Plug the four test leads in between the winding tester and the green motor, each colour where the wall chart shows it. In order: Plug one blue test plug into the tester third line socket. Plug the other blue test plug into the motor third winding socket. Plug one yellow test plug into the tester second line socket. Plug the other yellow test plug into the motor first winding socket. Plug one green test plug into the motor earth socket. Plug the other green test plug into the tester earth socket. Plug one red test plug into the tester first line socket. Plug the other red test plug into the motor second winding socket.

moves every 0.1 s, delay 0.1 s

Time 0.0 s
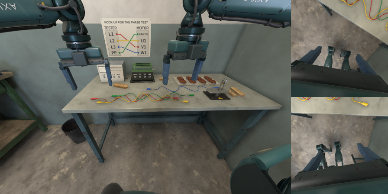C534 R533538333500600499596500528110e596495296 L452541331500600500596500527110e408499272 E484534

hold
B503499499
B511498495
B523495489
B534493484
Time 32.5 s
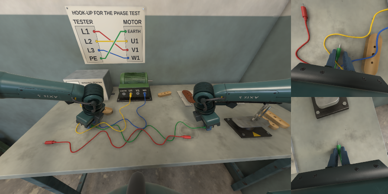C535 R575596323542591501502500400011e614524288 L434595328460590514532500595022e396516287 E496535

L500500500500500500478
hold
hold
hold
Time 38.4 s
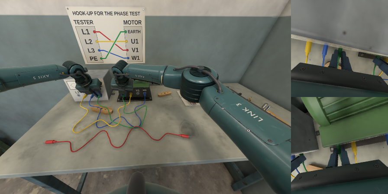C535 R468585377487590541599513505011e537532313 L430584374510591541599487505011e391525286 E496535

hold
R500501506 L500500506
R500501504 L500500503
R500501501 L500500501
R501500500 L500499499
R501500499 L500499498
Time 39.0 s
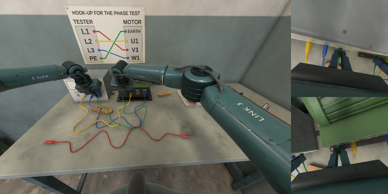C535 R468585376486590542599513505011e538531313 L430584373510590542599487504011e390525285 E496535

hold
hold
R501500499500500500515 L500499498500500500514
hold
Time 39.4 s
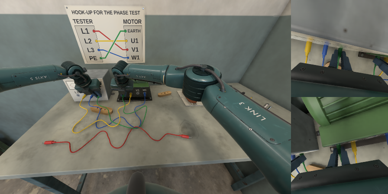C535 R468585376486589542599513505011e539531313 L430584373510590543599487504011e389525284 E496535

hold
R500500500
hold
hold
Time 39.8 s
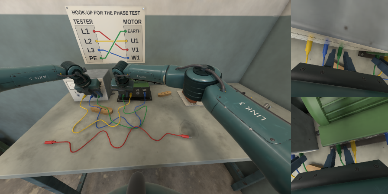C535 R468585376486589542599513505026e539531313 L430584373510590543599487504025e389524284 E496535

R500493491 L500494493
R501485482 L501488485
R506478472500503499500 L500480476500498500500
R512477467499507499500 L498478470500496500500e487486479
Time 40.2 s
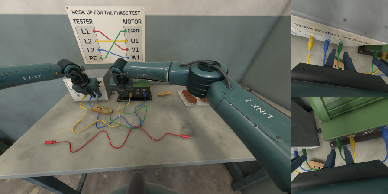C535 R469579369487589543599513503026e543526313 L430579367509590543599487505025e386522280 E496535

R519484470499511499500 L495483469500491501500
R525494476500515499500 L492491472499487501500
R529500481499518499500 L489497476499485501500
R529501483499518499500 L488499480499484501500
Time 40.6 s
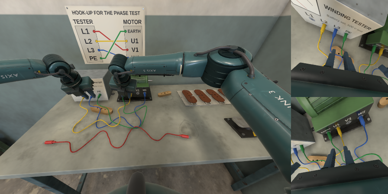C535 R477575359496589544598512486026e550520313 L427574356502590544597488519025e382519273 E496535

R529501483499518499500 L489501481499484502500
R528502483499518498500e511489497 L489501481499484502500
R528501483499518498500 L489501481499484501500
R529501482499518498500 L488501481499484501500
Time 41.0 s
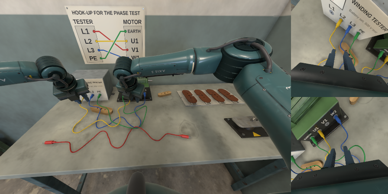C535 R491576350511590543590510457026e557515311 L422574346489590542589490545025e379518268 E496535

R529501482498518499500 L489502480499485501500
R528501483498518499500 L490501480499485501500
R528501482499518499500 L489500480499484502500
R528501482499518499500 L489501480499484502500
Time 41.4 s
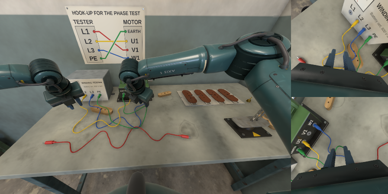C535 R504576342523590537575508435026e563513310 L417575338478590537576492564025e377518264 E496535

R528501482498517499500 L489501480499484501500
R527501482498517499500 L489501480499484501500e498497493
R528501481499518499500 L490501479498484501500
R528501481499518499500 L490500480498485501500
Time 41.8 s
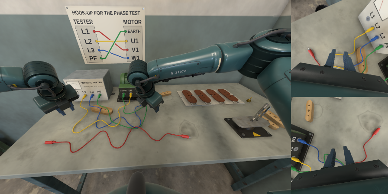C535 R516576334532590528556506417026e570511309 L412575329469590529558495581025e376517261 E496535

R527501482498518499500e515495495 L490501480499485501500
R527501482498518499500 L490501479499484501500
R527501481498518499500 L490501479498484501500
R527501481498517499500 L490501479498484500500
